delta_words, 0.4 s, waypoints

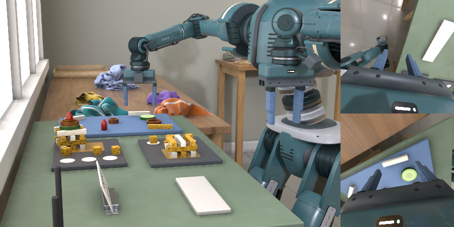R -112 317 1735, 0 100 -1, 100 0 -1, 92. L 252 224 1034, 0 100 0, -98 0 -21, 50. Base. Camera 382, 0 20 98, 100 0 0

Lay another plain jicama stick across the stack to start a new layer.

R left 3 down 11 away 10 ccw 5 L right 0 B500500500
